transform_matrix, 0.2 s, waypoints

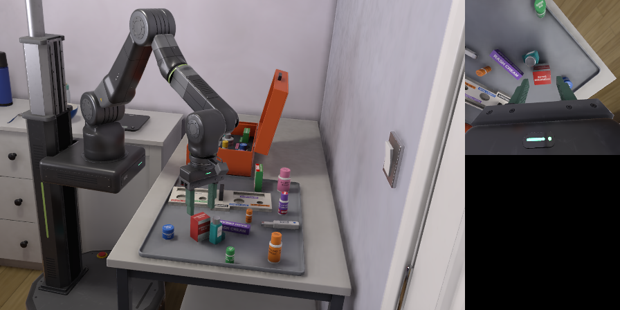R 534 -394 928, 0 0 -100, -62 -79 0, 57. Camera 800 -1412 1511, -17 91 -38, 98 21 6
matrix: 0.788 -0.616 -0.001 0.534 -0.616 -0.788 0.002 -0.394 -0.002 -0.001 -1.000 0.928; gripper: 0.057

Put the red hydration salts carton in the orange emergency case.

matrix: 0.788 -0.616 -0.002 0.532 -0.616 -0.788 0.003 -0.391 -0.003 -0.001 -1.000 0.896
